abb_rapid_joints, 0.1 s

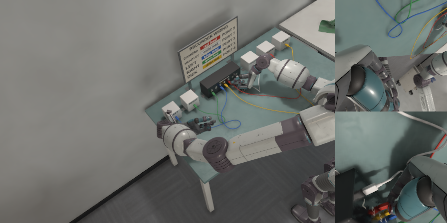R joints 33 0 -17 78 39 -71 167, 766 67 48, 71 65 -28, -47 15 -87, 0, tips 16 53 151, 24 70 155, 9 55 79. L joints 60 54 -71 52 142 -115 51, 536 425 217, -49 -77 41, 18 37 91, 11, tips 21 -36 153, 23 -80 155, 9 -54 93. Torso joints 553. Base. Camera -248 924 1560, 58 -21 -79, -55 -81 -19
T_ROB_R: MoveAbsJ [32.8,0.2,-17.2,77.5,38.6,-71.0,166.7], vmax, fine, tool0;
T_ROB_R: g_MoveTo 0.0;
T_ROB_R: Set_thumb [15.5,52.8,151.3];
T_ROB_R: Set_index [24.3,69.7,155.2];
T_ROB_R: Set_middle [8.9,55.5,78.7];
T_ROB_L: MoveAbsJ [59.8,54.4,-70.6,51.6,141.7,-114.8,51.4], vmax, fine, tool0;
T_ROB_L: g_MoveTo 11.1;
T_ROB_L: Set_thumb [21.0,-35.6,153.5];
T_ROB_L: Set_index [23.3,-80.0,155.1];
T_ROB_L: Set_middle [8.8,-54.1,92.7];
Set_torso [552.8];
Set_base [0.0,0.0,0.0];

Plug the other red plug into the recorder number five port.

T_ROB_R: MoveAbsJ [33.3,-0.2,-16.9,76.4,38.7,-70.0,166.4], vmax, fine, tool0;
T_ROB_R: Set_thumb [23.7,72.4,143.6];
T_ROB_R: Set_index [28.3,46.8,146.0];
T_ROB_R: Set_middle [8.9,55.5,78.6];
T_ROB_L: MoveAbsJ [59.8,53.9,-70.7,50.7,141.6,-115.1,51.2], vmax, fine, tool0;
T_ROB_L: g_MoveTo 10.8;
T_ROB_L: Set_thumb [21.3,-36.1,153.4];
T_ROB_L: Set_middle [8.8,-54.0,92.4];
Set_base [0.2,0.2,0.0];
